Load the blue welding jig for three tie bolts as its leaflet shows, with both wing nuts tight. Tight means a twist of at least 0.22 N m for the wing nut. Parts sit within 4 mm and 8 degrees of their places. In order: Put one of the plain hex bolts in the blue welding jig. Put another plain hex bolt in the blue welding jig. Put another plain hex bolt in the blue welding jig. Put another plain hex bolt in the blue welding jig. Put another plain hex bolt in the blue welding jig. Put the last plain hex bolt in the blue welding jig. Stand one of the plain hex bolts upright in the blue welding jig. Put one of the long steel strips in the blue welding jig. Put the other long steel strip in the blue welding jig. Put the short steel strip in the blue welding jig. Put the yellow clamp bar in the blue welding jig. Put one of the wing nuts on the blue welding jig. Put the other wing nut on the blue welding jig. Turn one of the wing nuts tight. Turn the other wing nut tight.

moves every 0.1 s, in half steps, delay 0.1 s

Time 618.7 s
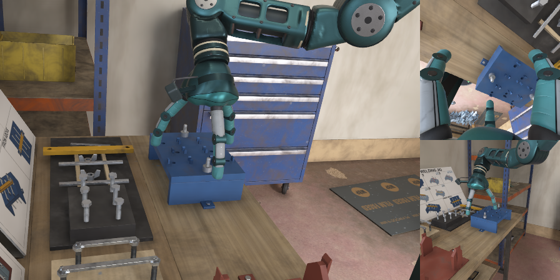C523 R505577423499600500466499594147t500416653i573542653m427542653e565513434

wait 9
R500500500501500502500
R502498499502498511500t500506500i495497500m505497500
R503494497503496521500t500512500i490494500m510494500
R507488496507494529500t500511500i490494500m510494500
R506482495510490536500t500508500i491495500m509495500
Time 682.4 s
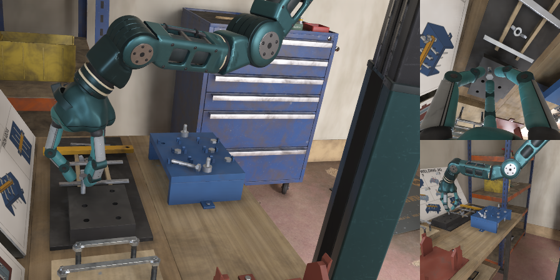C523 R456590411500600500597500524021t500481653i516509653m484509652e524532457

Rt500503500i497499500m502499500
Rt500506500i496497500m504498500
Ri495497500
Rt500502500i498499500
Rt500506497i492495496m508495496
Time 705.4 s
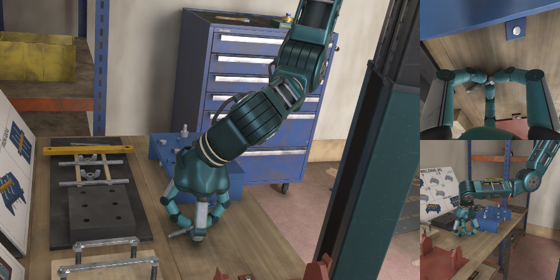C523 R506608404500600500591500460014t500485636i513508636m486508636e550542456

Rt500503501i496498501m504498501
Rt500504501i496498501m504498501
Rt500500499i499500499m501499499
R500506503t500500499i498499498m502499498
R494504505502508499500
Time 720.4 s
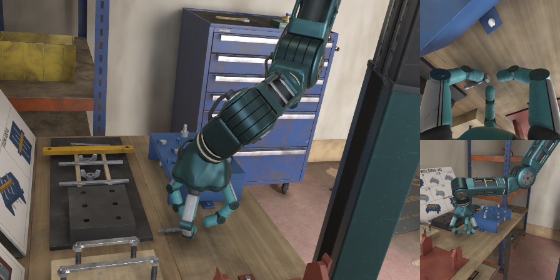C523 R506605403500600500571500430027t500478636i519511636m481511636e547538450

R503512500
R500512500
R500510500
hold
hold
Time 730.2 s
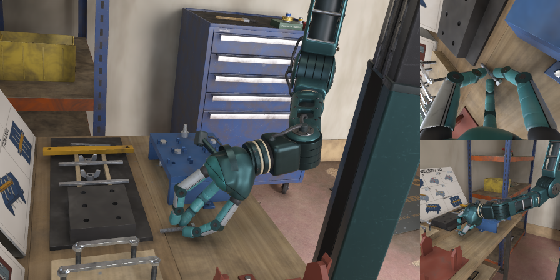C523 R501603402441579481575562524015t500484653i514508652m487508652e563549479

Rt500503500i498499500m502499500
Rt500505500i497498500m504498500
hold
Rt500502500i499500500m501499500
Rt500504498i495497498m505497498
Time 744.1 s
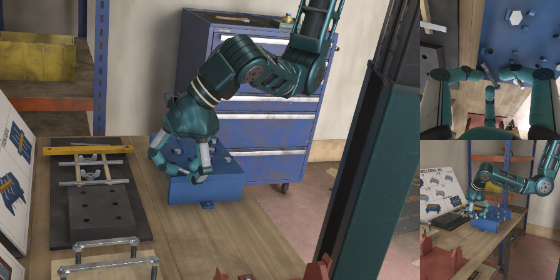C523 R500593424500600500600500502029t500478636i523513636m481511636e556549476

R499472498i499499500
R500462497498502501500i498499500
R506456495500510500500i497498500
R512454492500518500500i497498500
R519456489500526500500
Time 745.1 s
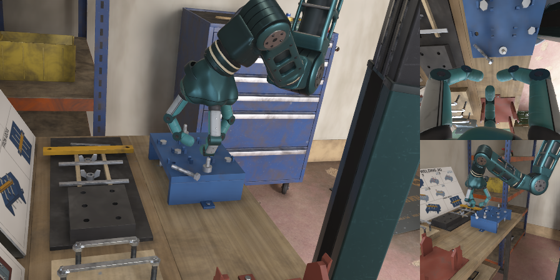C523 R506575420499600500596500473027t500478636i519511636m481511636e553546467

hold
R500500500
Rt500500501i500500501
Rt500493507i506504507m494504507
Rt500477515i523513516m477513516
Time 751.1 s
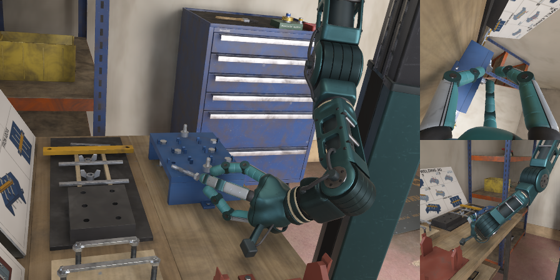C523 R512590418415503552497400502023t500480652i517510653m483510653e564538446

hold
hold
R491500502505500496500
R482500507509500495500
R480500507
R481500509503500497500
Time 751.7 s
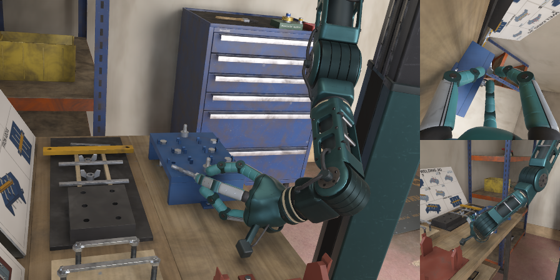C523 R510591419415504552495400498023t500480652i517510653m483510653e563538446

R485500508
R488500508
R493500504
hold
hold
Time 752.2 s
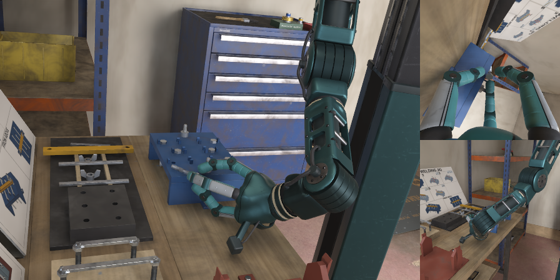C523 R506591421415504552494400497023t500480652i517510653m483510653e561539448

hold
Rt500503500i497498500m503498500
Rt500505500i495497500m505497500
Rt500505500
Rt500505500i496498500m504498500
Rt500506498i492496496m508495496
Rt500511494i485491490m516491490
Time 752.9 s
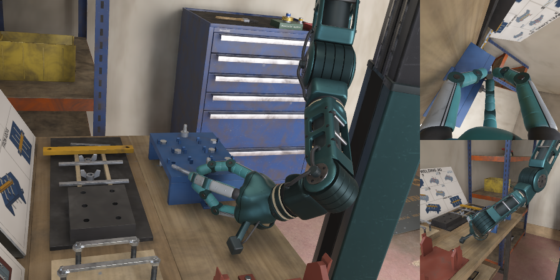C523 R507591421415504552494400497012t500486652i512507653m487507653e561539448

Rt500512493i484491489m517490489
R498494501t500510495i486492492m514492492
R500488500t500511494i485491491m516491490
R501486502t500512494i483490490m517490489
R501486502t500512493
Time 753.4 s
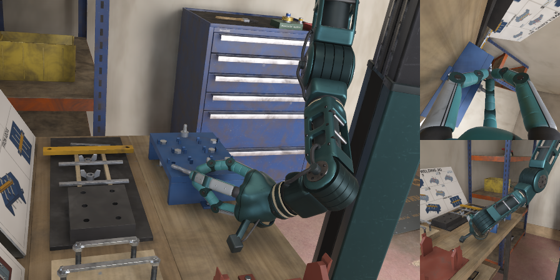C523 R506590421415504552494400498007t500488651i510506651m489506652e561539449

hold
R500496500501500502500
hold
hold
R500492500i483490489
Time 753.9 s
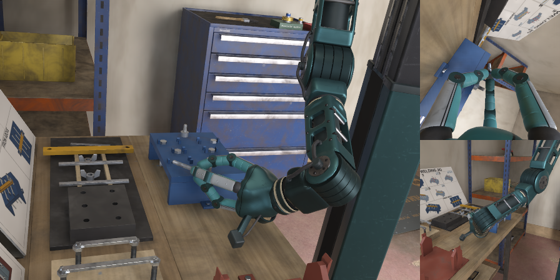C523 R507588421415503552494400497007t500488651i510506652m489506652e561540450

R500484500m518489489
R500476500
R498472501497498500500
R498474501490492498500
R498476504486486496500
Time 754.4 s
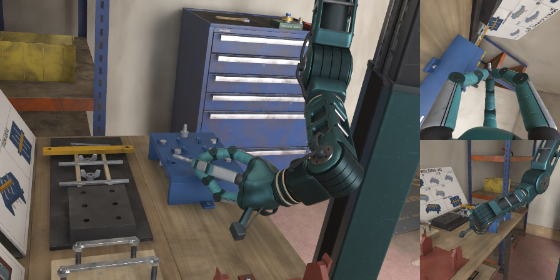C523 R506583421414504551494400498007t500488651i510506652m489506652e562542453

R498470510488474492500
R496464511494462490500t500512494i484490489m517490489
R495462512504452489500
R493464514513450491500
R493468514520450493500
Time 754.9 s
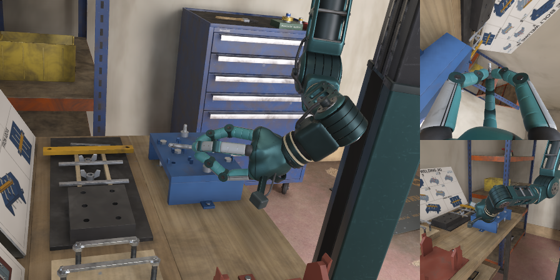C523 R505575422404516525484401502007t500488651i510506651m489506652e564549474

R492472512526452493500
R491478511530454495500t500511494i485491490m516490489
R491482511533454495500
R492484512533456495500
R491486514534456497500
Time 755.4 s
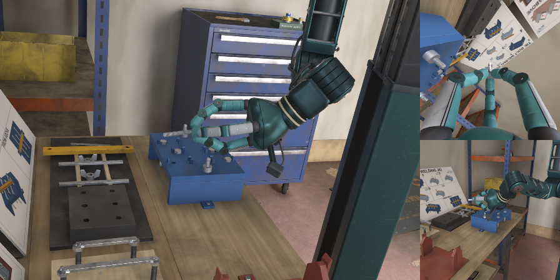C523 R503568424404523485483406471007t500488651i510506651m490506652e566550492

R489488512536458495500
R491490511536458495500t500512494i484490490m516490489
R491492511537458497500
R489492509537458497500
R489494509537460497500
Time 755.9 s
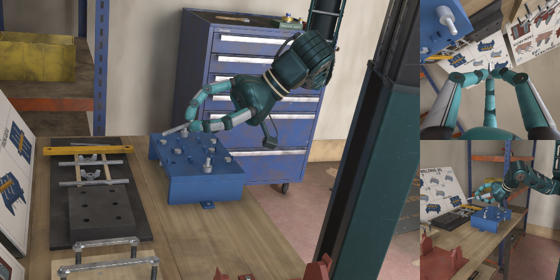C523 R501566427417537458497422438007t500488651i510506652m490506652e569550500

R489496509537460497500
R489496509537460497500
R489498509539460496500
R489498509540458497500
R489498509538458498500
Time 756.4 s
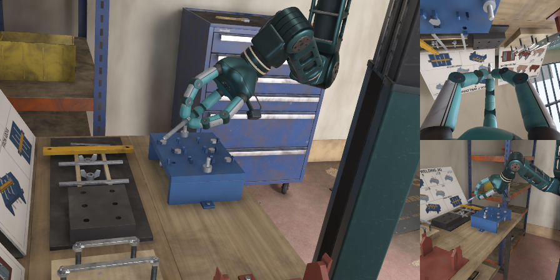C523 R499565429438557446523447418007t500488651i510506652m490506652e570550497

R489500509536458498500i485490490m516490490
R489500509537458497500
R491500508537458497500t500511494i485490490m515490490
R491502505537458497500i485490490m516490489
R491502505537458497500i485490490m515490489
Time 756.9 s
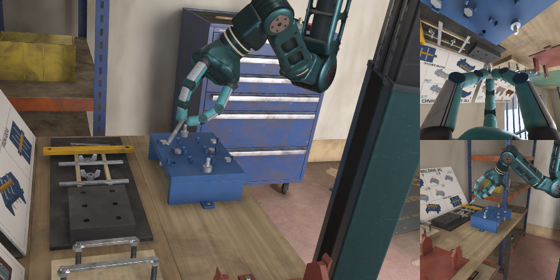C523 R497565432461577449554475420007t500488651i510506652m489506652e566550490

R491502505536458495500i485490490m516489489
R491504505536458495500t500512494i485490490m516489490
R491506505537458494500i484489489m516489489
R493508504537458494500i484489489m517489489
R493508504536460493500i484489490m516489489
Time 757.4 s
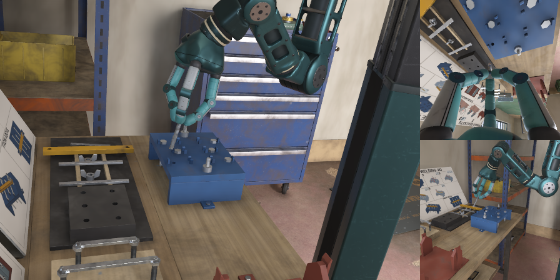C523 R495567434483593468582495443007t500488651i510506651m489506652e557549481

R494508502532464491500i484489490m516489489
R494508502527468492500i485490490m516489489
R496508501523472493500i485490490m516489490
R498506501519478494500i485490490m516489490
R498504501514484495500t500511494i485490490m515489490
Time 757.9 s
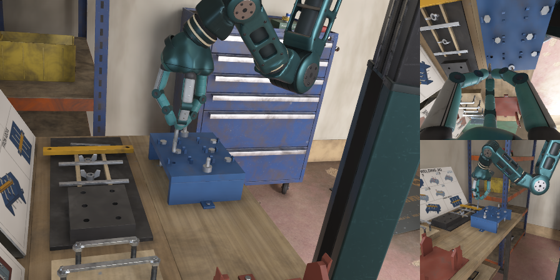C523 R493569435497600492596501472007t500488651i510506652m489506652e551548475

R498504501510490496500i485490490m515489489
R498502501504494499500i486490490m515489489
Ri486490490m515489490
Ri485490490m515489490
Rt500512494i485489490m516489490
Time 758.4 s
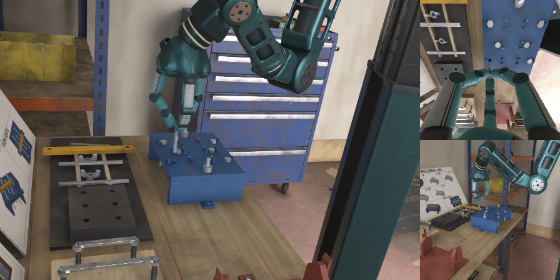C523 R493570436500600500598500481007t500488651i510506651m489506652e549547473

R500500500i484489489m516488489
R500508500i484489489m516488488
R500518500i485489490m516488489
R500520500i485489490m516488489
R500518500i485489490m516489490
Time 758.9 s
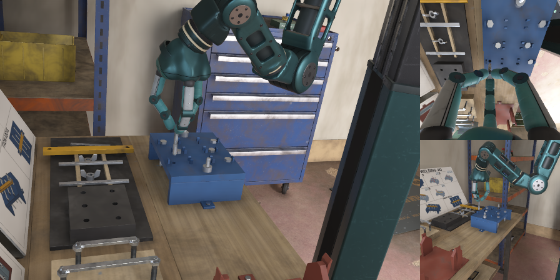C523 R493572436500600500598500481007t500488651i510506651m490506652e550547474

R501516502i485489490m516489490
R501512502i485489490m516489490
R500508500i485489490m516488489
R500508500i485489490m515489489
R500508500t500511494i486489490m515489489
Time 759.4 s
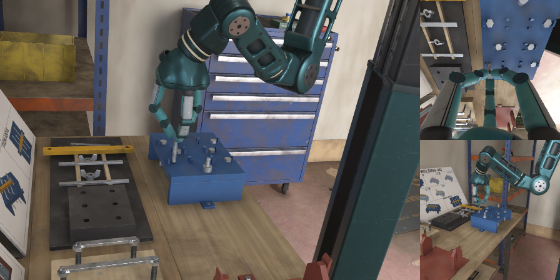C523 R493576436500600500598500480007t500488651i510506651m489506652e551548475

R500508500i486489491m515489490
Ri486489490m515489490
Rt500512494i485489490m516488490
Ri485489490m516488490
Ri485489490m516488489
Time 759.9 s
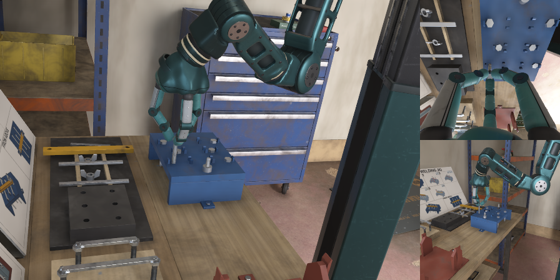C523 R493577436500600500598500481007t500488651i510506651m489506652e552548476

R498502501i486489490m515488489
R498510501t500511494i486489490m515489489
R500518500i487490491m514489490
R502528499i487490491m514489490
R500534500i486489491m514489490
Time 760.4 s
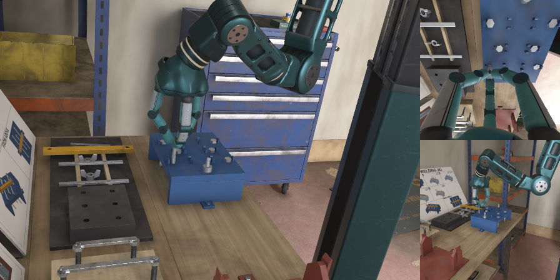C523 R493579436500600500598500480007t500488651i510506651m490506652e552548476

R501530502i486489490m515488489
R500522500t500509496i489492493m511491493
R500514500t500503499i496497498m504497498
Rt500499500i501500500m499500500
Rt500499500i501501500
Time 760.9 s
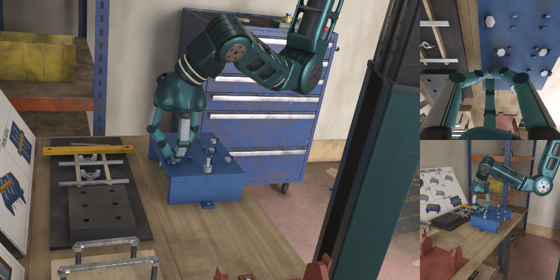C523 R493586436500600500598500481008t500487652i510506652m489506652e554549478

Rt500498499i501501499m499501499
Rt500498499i502501499m498501499
Rt500497500i503502500m497502500
Ri504502500m496502500
R500498500t500497501i503502501m497502501
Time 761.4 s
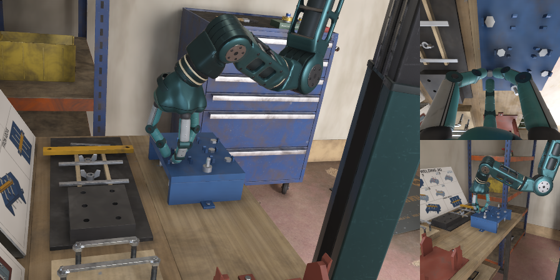C523 R493587436500600500598500480015t500484651i513508651m486508652e554549478

R500488500
R497476500499500498500
R480466496495498497500
R458462491490498495500m501500500
R432478485488498495500
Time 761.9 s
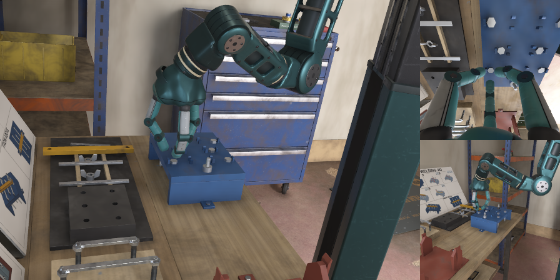C523 R492582435501600498598499481021t500481652i516509652m483510653e552548477

R412498478489498496500
R402508476489498496500
R404510478489498496500
R412510481490498498500
R425512484492498499500
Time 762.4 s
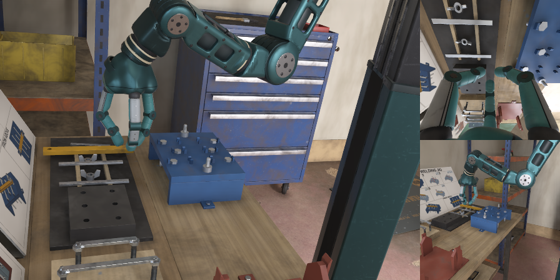C523 R469581430506599487598492483021t500481652i516509652m484509652e535542470

R450514488493498501500
R475516493494500500500
R492510497
R497504500
hold
